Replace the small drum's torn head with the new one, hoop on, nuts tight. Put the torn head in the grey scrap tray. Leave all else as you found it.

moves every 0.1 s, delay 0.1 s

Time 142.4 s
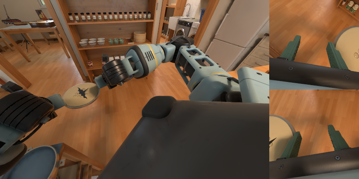C544 R455580348453567557576498565060e547538357 L410579308448567553572502569059e405564212 E446544

B500499499
B501499499
B502498499
B502497498
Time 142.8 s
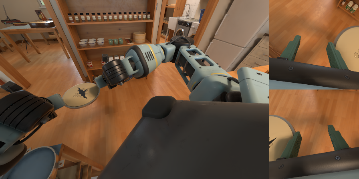C544 R455580348453567557576498565060e547538357 L409579308448567553572502569059e405565212 E446544

B503495498
B504494497
B504493497
B505492496
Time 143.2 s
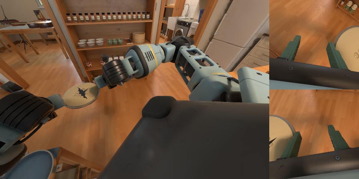C544 R455580348453567557576498565060e547538356 L410579308448567553572502569059e405565211 E446544

B505492496
B506492496
B506492496
B505492496
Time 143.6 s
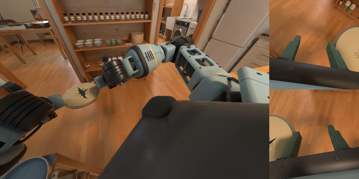C544 R455580348453567557576498565060e547538356 L410579308448567553572502569059e405565211 E446544

B505492496
B505493496
B504494497
B503494497
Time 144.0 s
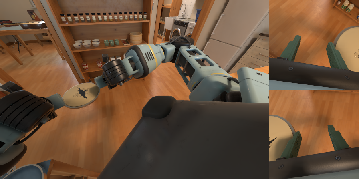C544 R455580348453567557576498565060e547538356 L410579308448567553572502569059e405564211 E446544

B503495498
B502497498
hold
B501500500
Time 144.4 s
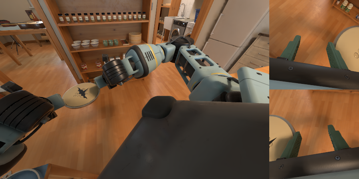C544 R455580348453567557576498565060e547538357 L410579308448567553572502569059e405564212 E446544

B501499500
B501497499
B502496498
B504495497
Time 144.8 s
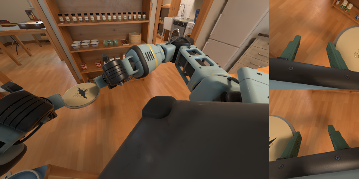C544 R455580348453567557576498565060e547538357 L410579308448567553572502569059e405565212 E446544

B504494497
B505493497
B505492496
B505492496
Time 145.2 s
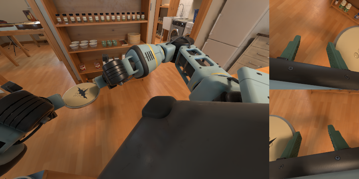C544 R455580348453567557576498565060e547538356 L410579308448567553572502569059e405565211 E446544

B505492496
B505492496
B506492496
B505492496
